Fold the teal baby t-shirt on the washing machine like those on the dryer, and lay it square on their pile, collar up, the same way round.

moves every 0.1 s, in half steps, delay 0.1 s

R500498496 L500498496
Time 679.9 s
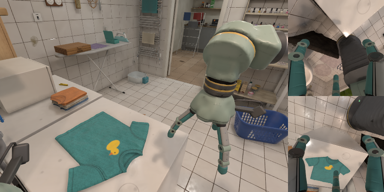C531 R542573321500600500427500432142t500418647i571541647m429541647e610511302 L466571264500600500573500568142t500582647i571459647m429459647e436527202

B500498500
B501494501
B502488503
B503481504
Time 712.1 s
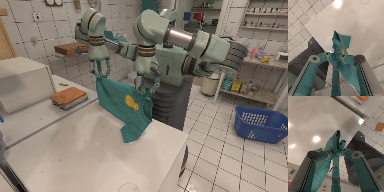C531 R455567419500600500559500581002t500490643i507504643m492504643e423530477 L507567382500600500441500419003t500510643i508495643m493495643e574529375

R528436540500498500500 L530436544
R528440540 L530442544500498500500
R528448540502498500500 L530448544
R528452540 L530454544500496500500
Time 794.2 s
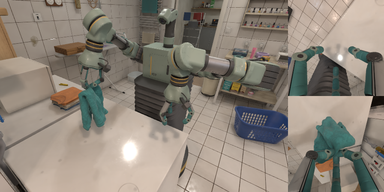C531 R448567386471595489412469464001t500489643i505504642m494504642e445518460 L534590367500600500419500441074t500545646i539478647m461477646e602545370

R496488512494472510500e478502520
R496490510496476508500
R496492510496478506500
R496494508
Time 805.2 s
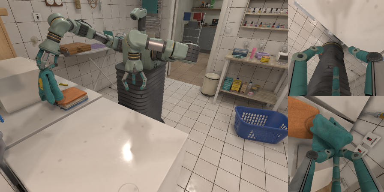C531 R377568429465584458446445436001t500489643i505504642m494504642e398531524 L492590435500600500419500441074t500545646i539478647m461477646e561545438

R476522478494490504500
R480532482494490504500
R484544488
R488548492496494502500
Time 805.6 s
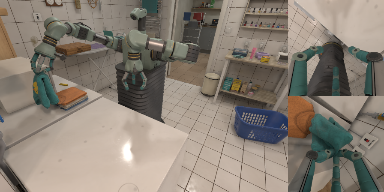C531 R373573424465581453451442435001t500489643i504504642m494504642e397535522 L492590435500600500419500441074t500545646i539478647m461477646e561545438

R498546502
R506536514
R520528530
R528522544
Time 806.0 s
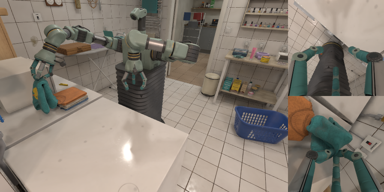C531 R373579424466581452452441435001t500489643i504504642m494504642e393538524 L492590435500600500419500441074t500545646i539478647m461477646e561545438

R532514550
R532512552
R532508550e472500534
R532506550
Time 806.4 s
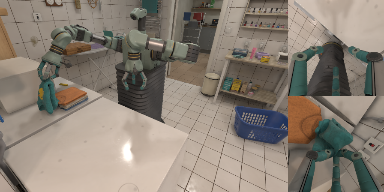C531 R378582431465581452453441435001t500489643i504504642m494504642e388537531 L492590436500600500419500441074t500545646i539478647m461477646e561545438

R532504550500500500500
R532504548498500502500
R532506548
R532506546
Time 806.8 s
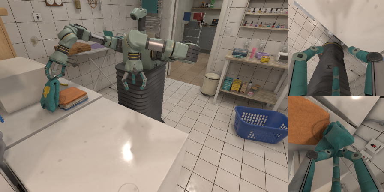C531 R383583438465580451453440435001t500489643i504504642m494504642e384536536 L492590435500600500419500441074t500545646i539478647m461477646e561545438

R530508546
R530510544
R530516542
R530518542498500500500
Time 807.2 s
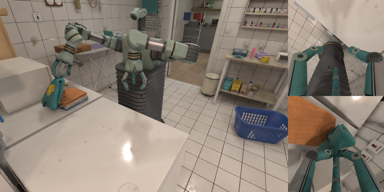C531 R387584445465580451453440435001t500489643i504504642m494504642e382534540 L492590436500600500419500441074t500545646i539478647m461477646e561545438

R528520540
R526522538
R524522536500500502500
R524524534
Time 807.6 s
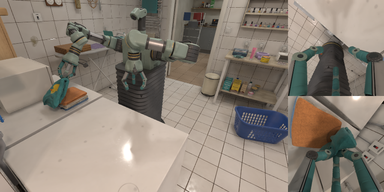C531 R392588451464579450453439436001t500489643i504504642m494504642e380535543 L492590436500600500419500441074t500545646i539478647m461477646e561545438

R522524532498500502500
R522526532
R520526530
R520526530
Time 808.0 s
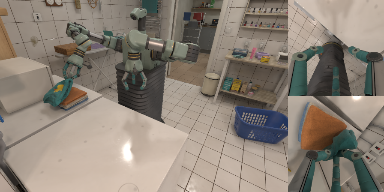C531 R395592455464579450454438436001t500489643i504504642m494504642e379536545 L492590436500600500419500441074t500545646i539478647m461477646e561545438

R518526528
R516528526
R516526522498498502500
R514526520
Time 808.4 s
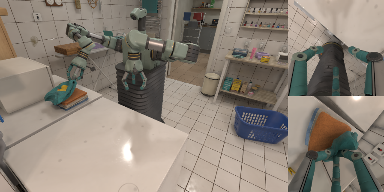C531 R398597460464578450454438437001t500489643i504504642m494504642e378537545 L492590436500600500419500441074t500545646i539478647m461477646e561545438

R514524518
R512524518
R510524516498500500500
R510524516
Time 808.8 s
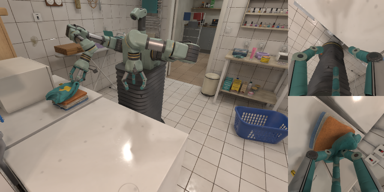C531 R399601462463578449455437437001t500489643i504504642m494504642e377539545 L492590436500600500419500441074t500545646i539478647m461477646e561545438

R508522514
R508520512498500502500
R506518510
R506516510
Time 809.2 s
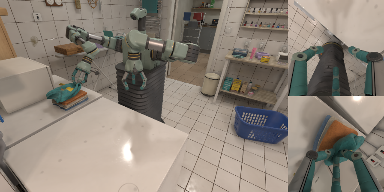C531 R400605463463577448455436438001t500489643i504504642m494504642e377541545 L492590436500600500419500441074t500545646i539478647m461477646e561545438

R506516510
R506512508
R504508506
hold
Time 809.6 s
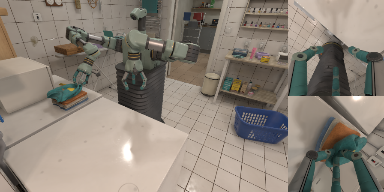C531 R401607465463577448455436438001t500489643i505504642m494504642e377542544 L492590436500600500419500441074t500545646i539478647m461477646e561545438

hold
hold
R502500504500502500500
R502502506
R502504508500504500500
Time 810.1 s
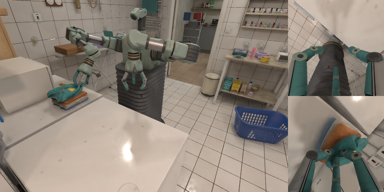C531 R402608465462577448455436438001t500489643i505504642m494504642e377542544 L492590436500600500419500441074t500545646i539478647m461477646e561545438

R504506510500504500500
R504506512500506502500
R504508514500506502500
R504506514498508500500
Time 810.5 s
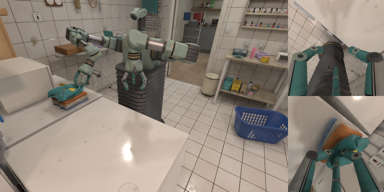C531 R402609466461577449454436439001t500489643i505504642m494504642e377542543 L492590436500600500419500441074t500545646i539478647m461477646e561545438

R504506514498506500500
R504506512500506500500
R502504510
R502502508500504500500
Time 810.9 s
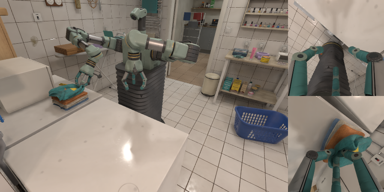C531 R402610468459576450452436441001t500489643i505504642m494504642e378542542 L492590436500600500419500441074t500545646i539478647m461477646e561545438

hold
hold
hold
R500498502
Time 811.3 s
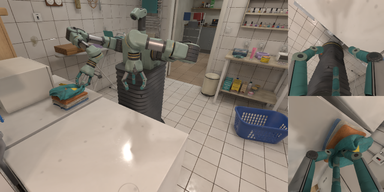C531 R403611468459576451451436442001t500489643i505504642m494504642e378542542 L492590436500600500419500441074t500545646i539478647m461477646e561545438

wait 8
R500496502
Rt500518489i481487484m520487484
Rt500516491i484489487m518489487
R500494502t500515492i485489488m517489488
Rt500509496i492494494m509494494
Rt500497501i506502502m495502502
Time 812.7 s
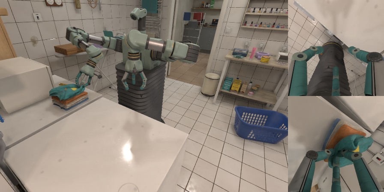C531 R402610468459576451451436441001t500488644i505504642m494504642e378542542 L492590436500600500419500441074t500545646i539478647m461477646e561545438

Rt500492502i512505504m489505504
R500496504t500492503i513506505m487506505
Rt500493502i511505504
Rt500495501i507504502m493504502
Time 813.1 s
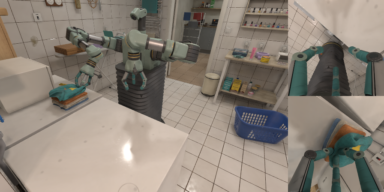C531 R402610468459576451451436441020t500481647i515509646m485509646e378542542 L492590436500600500419500441074t500545646i539478647m461477646e561545438

R500496502i504502500m497502500
Ri502501500
hold
R502496504t500499500i501501500m498501500
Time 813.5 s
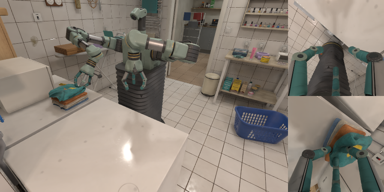C531 R402610468459576451451436441029t500477647i520511647m481511647e378542542 L492590436500600500419500441074t500545646i539478647m461477646e561545438

R504496506502500498500
R508494512504500496500t500498500i502501500m497501500
R510492516506502496500i502501500m498501500
R512490518506502494500t500496500i504502500m497502500
R512488522508504492500
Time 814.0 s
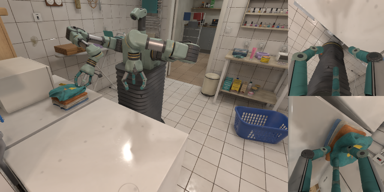C531 R404609470460578453449438440034t500475647i522513647m478513647e378541543 L492590436500600500419500441074t500545646i539478647m461477646e561545438

R514486522508504492500t500495500i504502500m496503500
R516482524510504490500i503502500
R516478526510504490500t500495500i505503500m495503500
R516474526512504488500
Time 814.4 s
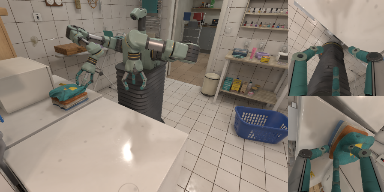C531 R406607473463583457445444438044t500469647i526515647m474515647e378539544 L492590436500600500419500441074t500545646i539478647m461477646e561545438

R514472526512506488500t500495500i505503500m495502500
R514468524512506488500m496502500
R514464522512506486500t500495500i505502500m495502500
R512460518512506486500t500495500i504502500m496502500
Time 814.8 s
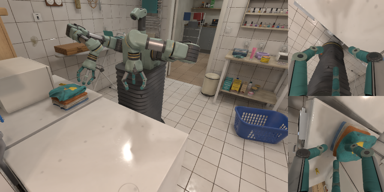C531 R408604477466587463440450437054t500465647i530518647m470517647e378536546 L492590436500600500419500441074t500545646i539478647m461477646e561545438

R510458516514506486500t500495500i505503500m496503500
R508456514514506486500t500495500i504503500m496503500
R506454512514506486500t500495500i504503500m495503500
R504454510512506488500t500495500i504502500m495502500
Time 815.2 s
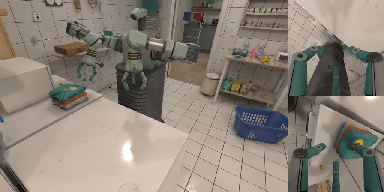C531 R410597479473592472434461436067t500458647i536521647m464521647e379533548 L492590436500600500419500441074t500545646i539478647m461477646e561545438

R502454506512506488500t500495500i505502500m495503500
R500454504512504488500t500496500i504502500m496502500
R498456500512504488500t500495500i505503500m495503500
R496458498510504490500
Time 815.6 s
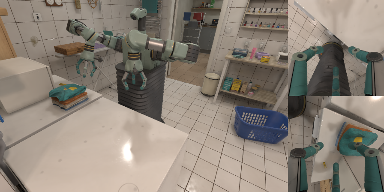C531 R410591480477595478431468435076t500453647i540523647m460523647e380529548 L492590436500600500419500441074t500545646i539478647m461477646e561545438

R494462496510504490500t500496500i504503500m496502500
R494466496508504492500
R494470498508504492500t500497500i503502500m498502500
R494474496506502494500i502501500m498501500
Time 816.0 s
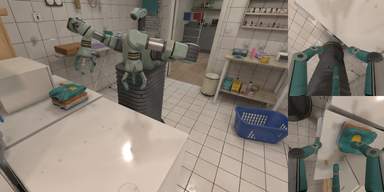C531 R409585479482597484428476435086t500449647i544526647m456525647e382527548 L492590436500600500419500441074t500545646i539478647m461477646e561545438

R496478498504502496500
hold
hold
hold
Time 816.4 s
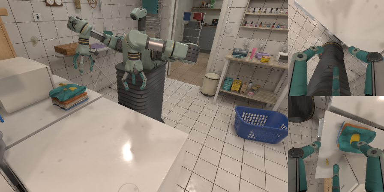C531 R409583478484598486427479435088t500448647i545526647m455526647e383526548 L492590436500600500419500441074t500545646i539478647m461477646e561545438

hold
R494500494502498498500
R488502486
R482504476504494496500
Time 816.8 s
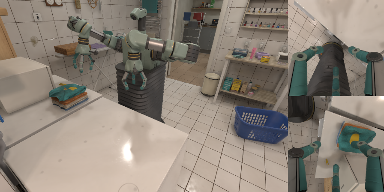C531 R408583477485598487427480435088t500448647i545526647m455526647e383526547 L492590436500600500419500441074t500545646i539478647m461477646e561545438

R478506468504492496500
R474508462506490496500
R472512458506490494500
R472514456506488494500
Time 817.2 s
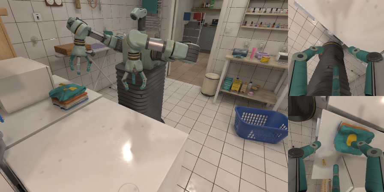C531 R404584472488599489430483431088t500448647i545526647m455526647e384528544 L492590436500600500419500441074t500545646i539478647m461477646e561545438

R472518456506486494500
R472520458506486494500
R474522460506486494500
R476524464506488494500
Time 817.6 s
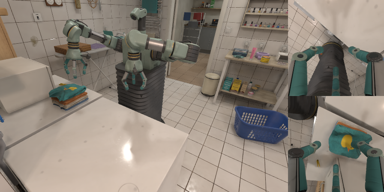C531 R400588465492599492434489425088t500448647i545526647m455526647e386531538 L492590436500600500419500441074t500545646i539478647m461477646e561545438

R480524468506488494500
R482526474506488494500
R486524478504490494500
R490520484504490496500
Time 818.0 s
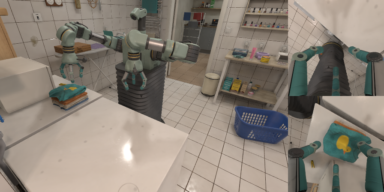C531 R397592460496600495439493421088t500448647i545526647m455526647e388534533 L492590435500600500419500441074t500545646i539478647m461477646e561545438

R492516488
R494508494502496498500
hold
hold
